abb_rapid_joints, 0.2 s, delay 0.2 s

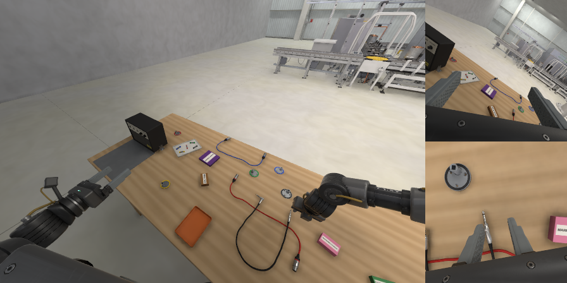R joints 78 37 -114 98 -56 -32 -14, 530 -300 71, 29 -10 -95, -31 -95 0, 38. L joints -44 29 45 143 -25 -8 -105, 365 427 348, 98 -17 -7, -13 -93 34, 110. Torso joints 909. Base. Camera 132 20 764, 74 19 -65, 24 -97 0
T_ROB_R: MoveAbsJ [77.8,37.2,-114.1,98.4,-55.6,-31.6,-14.2], vmax, fine, tool0;
T_ROB_R: g_MoveTo 38.0;
T_ROB_L: MoveAbsJ [-43.9,28.5,45.1,143.0,-25.5,-7.7,-105.4], vmax, fine, tool0;
T_ROB_L: g_MoveTo 110.0;
Set_torso [909.0];
Set_base [0.0,0.0,0.0];

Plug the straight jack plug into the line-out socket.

T_ROB_R: MoveAbsJ [73.4,32.7,-113.8,92.9,-53.7,-30.3,-14.9], vmax, fine, tool0;
T_ROB_R: g_MoveTo 33.0;
